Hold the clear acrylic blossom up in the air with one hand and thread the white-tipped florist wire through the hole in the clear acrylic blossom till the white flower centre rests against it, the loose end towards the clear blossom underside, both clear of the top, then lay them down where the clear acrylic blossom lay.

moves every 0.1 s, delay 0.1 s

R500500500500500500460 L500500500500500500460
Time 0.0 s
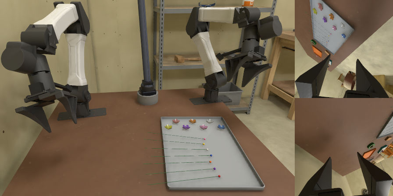C526 R442589380532583454595474519075 L585577433478581445587542526075

R502500501500500499460 L498501498501499501460
R506500503500499499460 L496503494503497503460
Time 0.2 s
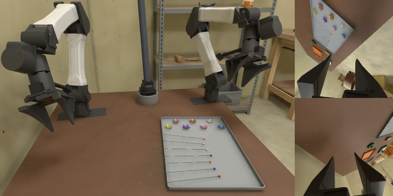C526 R442589380532583454595474519037 L584577433477581446587542526048

R513500505501498497472 L492507488506493506470
R521500508502496495500 L488510483509490508500
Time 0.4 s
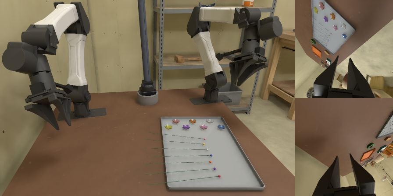C526 R444589381534583455594472520011 L583578431477582447584544531018

R528500511502495494500 L484513479512488509500
R534500514503495493500 L483514477513487510500
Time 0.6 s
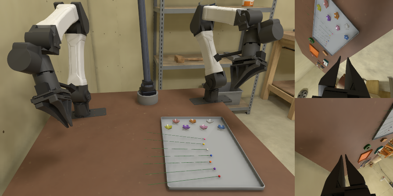C526 R450589382539582457592468523009 L580580427475584452578547541018

R536499515504495492500 L483514476513486509500
R535499515504494492500 L484513475513485508500
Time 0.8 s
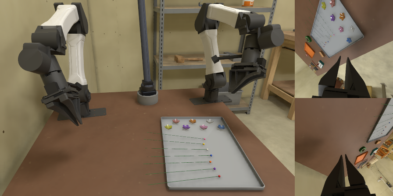C526 R455589384543581460590464524009 L577582423474586456573547550018

R535500514504494493500 L484512474512485507500
R536501514505494493500 L485512474512485506500
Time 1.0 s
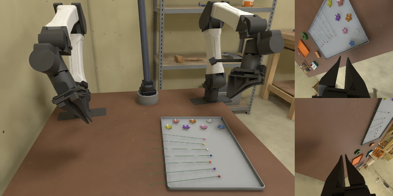C526 R462589387549580464587459527009 L574585419473588462564546561018

R538501515505494493500 L485513474513485505500
R537501515506493493500 L485513474513484504500
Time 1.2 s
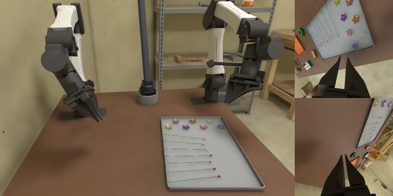C526 R471589390555578470583453529009 L570588413473591468553541574018

R537501516507493493500 L484514474513484504500
R536502516507493494500 L482514474512484503500
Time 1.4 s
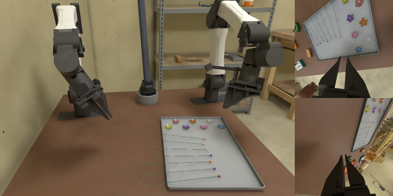C526 R478589393560576476579447531009 L567591408474593474543536583018

R536502515507494494500 L482515474512484502500
R536503514507494495500 L482514474512484501500
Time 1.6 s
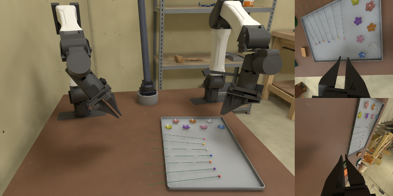C526 R485589396564575482576443532009 L563594403475594479533529590018

R536502514508493495500 L483514473512483500500
R537500514508493495500 L483514472512483499500
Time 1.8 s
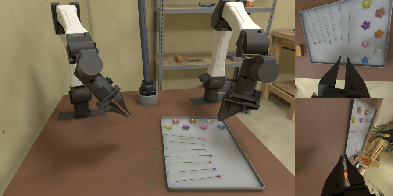C526 R492590399567573489572439532009 L560596397477596484522521595018

R537499513508493496500 L483514473512483498500
R537499514508493496500 L483514474511483497500
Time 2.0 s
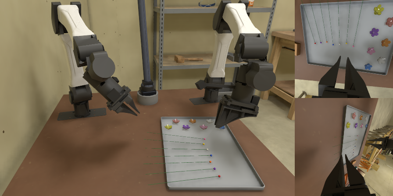C526 R499590402569572496569435532009 L556599392479597489511513598018

R534500513508493496500 L485518478509485497500
R529500511507494497500 L488522483507489497500
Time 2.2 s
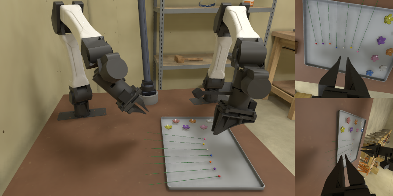C526 R506590404571570504566432532009 L553602387482598493501507600018

R522500508505496498500 L493522490505494498500
R515500506503497499500 L496518495
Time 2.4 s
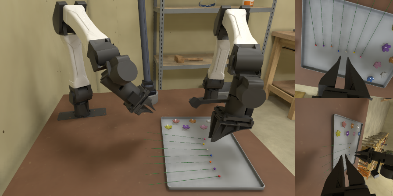C526 R510590406572569508564430531009 L552606385484599496496503600018

R509500504502498499500 L499511498
hold
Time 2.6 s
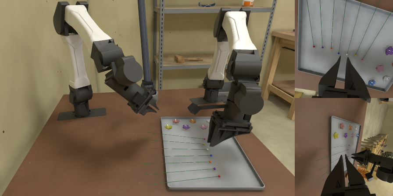C526 R512590407572569510563429531009 L552608385484599496495503600018

L499504500
hold
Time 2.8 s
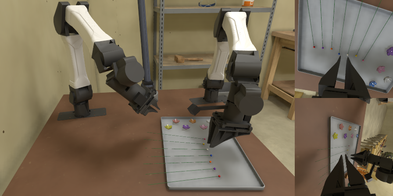C526 R512590407572569510563429531009 L551608385484599496495503600018

hold
hold
R502499501 L499504503502500500500
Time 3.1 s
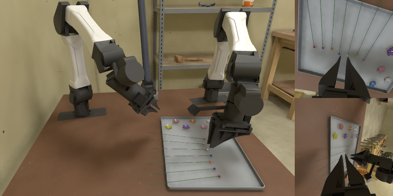C526 R512590407572569510563429531009 L551609384484599496495503600018

L499506505503500500500
L499508508504501500500
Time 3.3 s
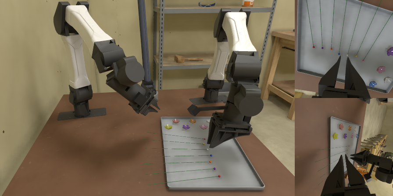C526 R512590407572569511563429531009 L551609385484599498495502600018

L498510509504501500500
L498511508503501500500
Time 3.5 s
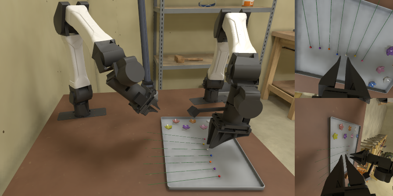C526 R512590407572569511563429531009 L551610386484599499496500600018

L498511505
L498511502
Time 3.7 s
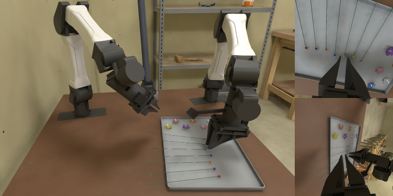C526 R512590407572569511563429531009 L551613388484599501496498600018

L497511501
L497509501
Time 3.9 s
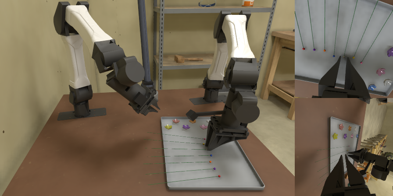C526 R512590407572569511563429531009 L551614388484599501496499600018

L498507500
hold
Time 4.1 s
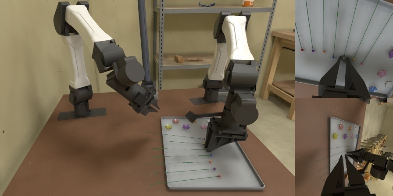C526 R512590407572569511563429531009 L551615388484599501496499600018

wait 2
L498506500500500500482
hold
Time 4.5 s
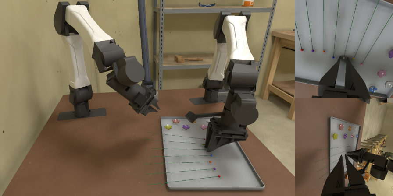C526 R512590407572569511563429531009 L551615388484599501497498600007

hold
hold
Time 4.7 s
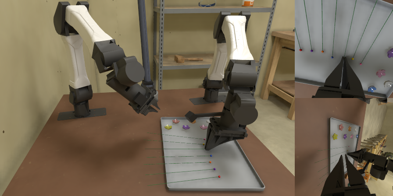C526 R512590407572569511563429531009 L550615388484599501497498600004

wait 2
L499499499
L500490500
L500476499
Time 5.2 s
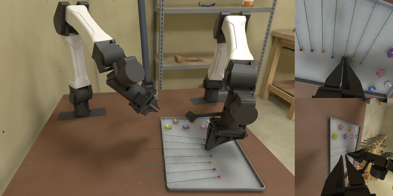C526 R512590407572569511563429531009 L551614388484599502496498600004

L500463497498501500500
L504459491495503501500
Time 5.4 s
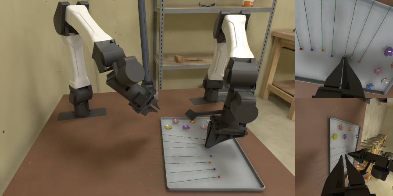C526 R512590407572569511563429531009 L551610388484599503496497600004

L509463486493506503500
L516470480490509504500
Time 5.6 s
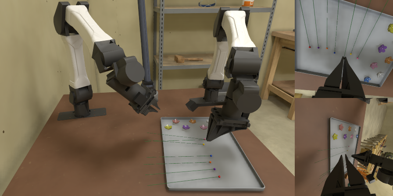C526 R512590407572569511563429531009 L551604387484599500498500600004

L521474476487511505500
L522478473486513506500
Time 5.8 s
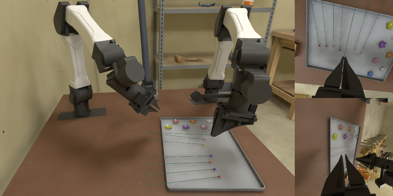C526 R512590407572569511563429531009 L555596382480598493506508599004

L521480472486514505500
L520481473486514504500
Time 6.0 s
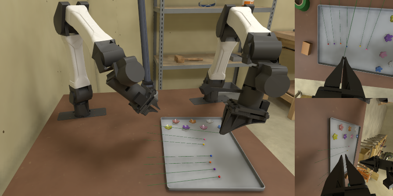C526 R512590407572569511563429531009 L559592377475596485514518597004

L519480475485514504500
L519480476485513504500
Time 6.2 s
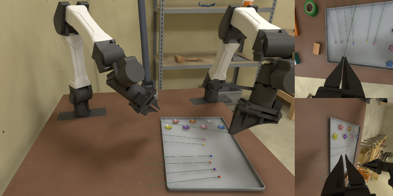C526 R512590407572569511563429531009 L563588371471593479523528593004

L518480477485513503500
L517479478484513502500
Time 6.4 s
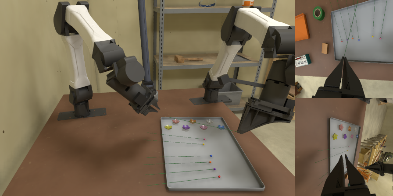C526 R512590407572569511563429531009 L567584367466590472530539587004

L515479479484513501500
L514480481484513501500
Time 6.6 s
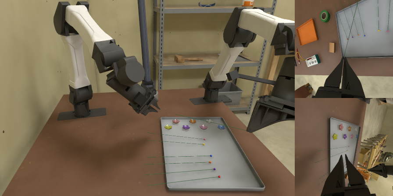C526 R512590407572569511563429531009 L569581363463587467536546581004

L512480481484513500500
L510479484484513500500
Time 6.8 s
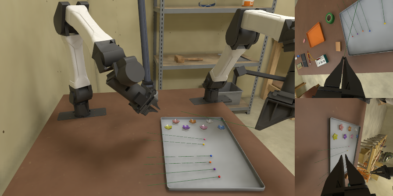C526 R512590407572569511563429531009 L572577360460583461543555572004

L508479485483513499500
L507479488483512499500
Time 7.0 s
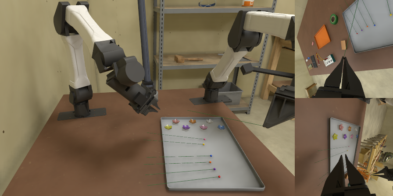C526 R512590407572569511563429531009 L574571356455577455550564559004

L505480489483512498500
L504479491483511498500
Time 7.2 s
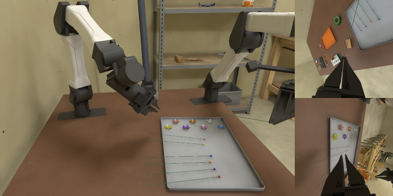C526 R512590407572569511563429531009 L575568354453573451554568550004

L503479492483511498500
L502480494483511497500
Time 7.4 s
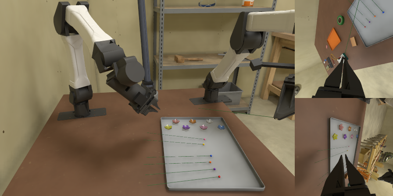C526 R512590407572569511563429531009 L576563352449567446559573534004

L500479495483510496500
L500485497488507497500
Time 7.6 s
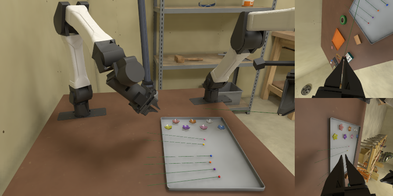C526 R512590407572569511563429531009 L576561351447563443562574525004

L501491499494503499500
L500495500
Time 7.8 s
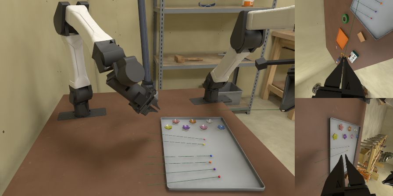C526 R512590407572569511563429531009 L576558350445559441565575515004

hold
hold
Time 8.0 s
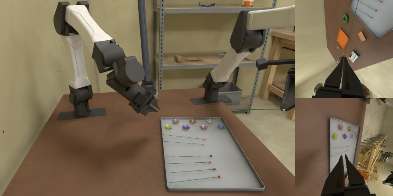C526 R512590407572569511563429531009 L576558350445559441565575514004

hold
hold
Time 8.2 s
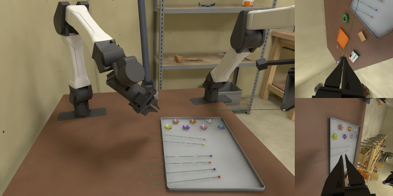C526 R512590407572569511563429531009 L576558350445559441565575514004

hold
L500494501498501500500
L498487501492504499500
L496479501486507497500
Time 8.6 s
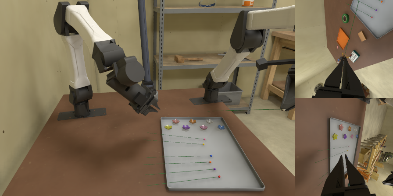C526 R512590407572569511563429531009 L576557350445558441565575512004

L496476501482509495500
R504500501 L496475502481509495500
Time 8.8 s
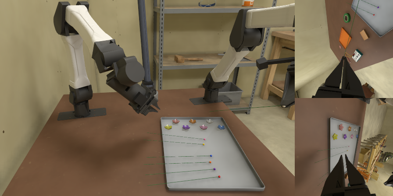C526 R512590407572569511563429531009 L575553350443553438568574501004

R511501504501499499500 L494476504482509495500
R519504508502498500500 L492476505482509494500
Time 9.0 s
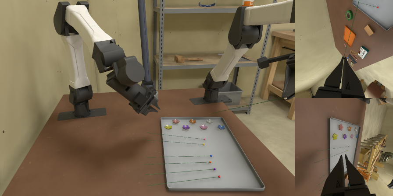C526 R513590408572568511563429531009 L574549351440547435570571487004

R528507512503497500500 L489476507481509494500
R536509515503497499500 L486476509482509494500
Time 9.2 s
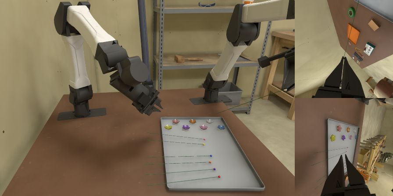C526 R517591410572568513562428531009 L572545351438542433572565475004

R541510516504496499500 L485476510482509494500
R543510517504496500500 L486476510481508493500
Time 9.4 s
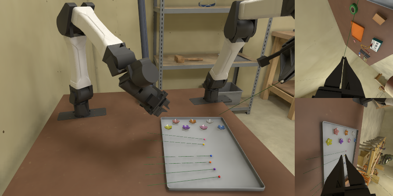C526 R525593413572567517561427530009 L570540353436536432572558463004

R543510516504496500500 L486476512481507493500
R544510517504496500500 L485475513481507493500
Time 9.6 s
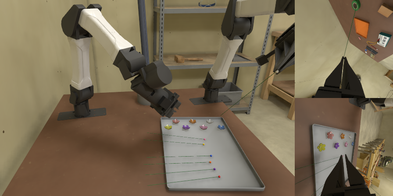C526 R531594415572567520560426530009 L568537354434532431572552455004

R544511517504496500500 L483475513482507493500
R543512518504496500500 L482476513482507492500
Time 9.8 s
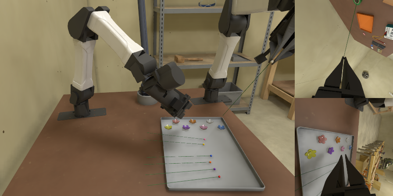C526 R542596419571566525559425529009 L564531357432525431572539443004

R539514517504496500500 L482477515481507492500
R533515514503497501500 L483477516481506492500
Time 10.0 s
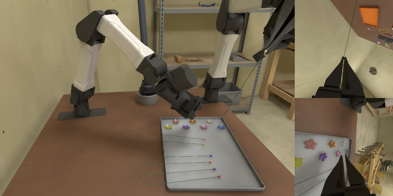C526 R550599422571565528558424529009 L561527360430520431571528436004

R523517510502498501500 L483477516482506492500
R514517506502498500500 L483478514483505492500
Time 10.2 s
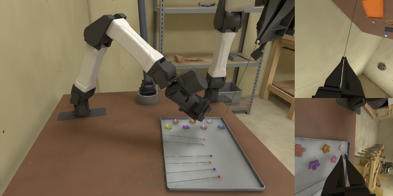C526 R556601425570565531558424528009 L558523363429515432570516430004

R507515503501499500500 L487483511486504494500
R504510502 L492489508491503496500
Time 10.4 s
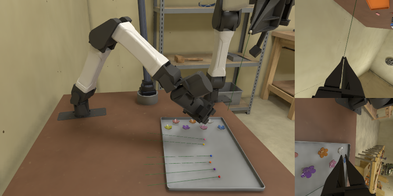C526 R558605426569564532558424528009 L555519365427511433568504427004

R502505501 L496494504495501498500
L498496502
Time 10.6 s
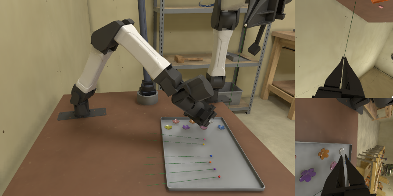C526 R559606426569564532558423528009 L554517366426509433567499426004

hold
hold
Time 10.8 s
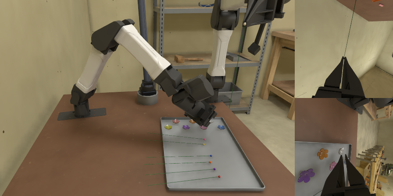C526 R559606426570564532557423529009 L554517366426509433567499426004

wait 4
R499507500
R500510499
R500514500500500501500
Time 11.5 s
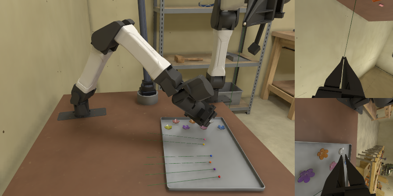C526 R559607425570564532558423528009 L554517366426509433567499426004

R501516499500501501500
R503515500
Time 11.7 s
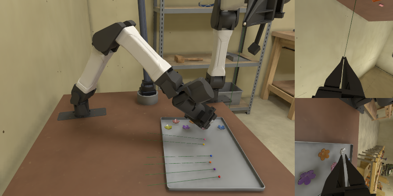C526 R559609425570564532558424528009 L554517366426509433567499426004

R504512501
R505509501500500500500
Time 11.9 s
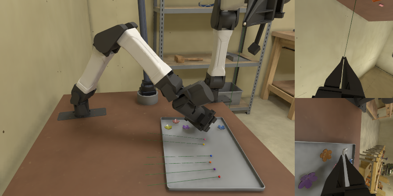C526 R560612425569565532558424528009 L554517366426509433567499426004

R506507503
R506505504
